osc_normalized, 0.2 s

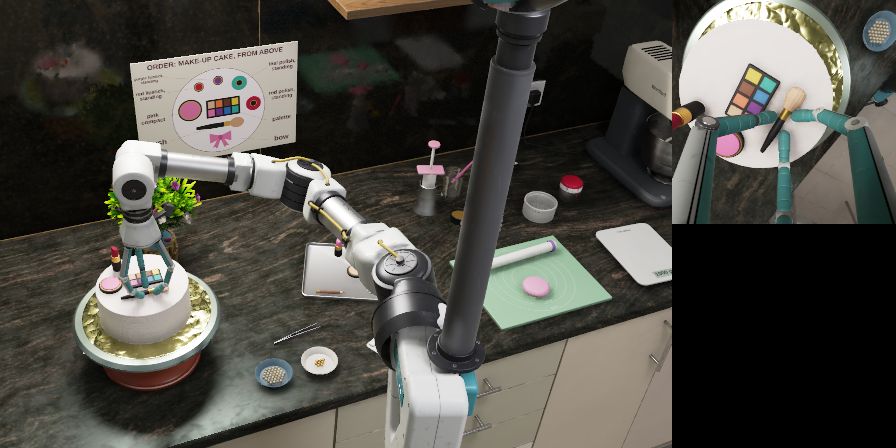R 532 -460 1175, 0 0 -100, -36 93 0, 21, tips 0 -17 200, 15 9 200, -14 9 199. Base. Camera 244 844 2395, -7 -78 -62, -100 5 5

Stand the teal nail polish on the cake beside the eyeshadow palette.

[-0.045, -0.028, 0.096, 0.001, 0.002, -0.014, 0.75, 0.000, 0.000, 0.000, 0.000, 0.000, 0.000, 0.000, 0.000, 0.000, 0.000, 0.000, 0.000]
